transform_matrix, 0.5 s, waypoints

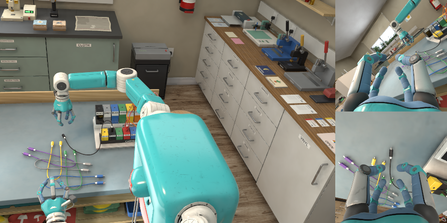R 384 -607 120, -1 0 -100, -91 41 0, 39, tips 0 -26 123, 26 0 123, 0 26 123, -25 0 123. L 419 -148 183, 9 -96 26, -100 -9 0, 30, tips 0 22 123, 22 0 123, 0 -22 123, -22 0 123. Base. Camera 328 746 1123, -26 -78 -56, -96 24 12
right matrix: -0.412 -0.911 -0.006 0.384 -0.911 0.412 -0.003 -0.607 0.005 0.004 -1.000 0.120; gripper: 0.039; thumb: 0.000 -0.026 0.123; index: 0.026 0.000 0.123; middle: 0.000 0.026 0.123; ring: -0.025 0.000 0.123
left matrix: -0.018 -0.996 0.087 0.419 0.255 -0.088 -0.963 -0.148 0.967 0.005 0.256 0.183; gripper: 0.030; thumb: 0.000 0.022 0.123; index: 0.022 0.000 0.123; middle: 0.000 -0.022 0.123; ring: -0.022 0.000 0.123
base: 0.000 0.000 0.000

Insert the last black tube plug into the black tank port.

right matrix: -0.447 -0.895 0.013 0.384 -0.889 0.446 0.105 -0.606 -0.100 0.035 -0.994 0.013; middle: 0.000 0.027 0.123; ring: -0.026 0.000 0.123
left matrix: -0.018 -0.996 0.087 0.419 0.256 -0.088 -0.963 -0.148 0.967 0.004 0.256 0.183; thumb: 0.000 0.021 0.123; index: 0.021 0.000 0.123; middle: 0.000 -0.021 0.123; ring: -0.021 0.000 0.123
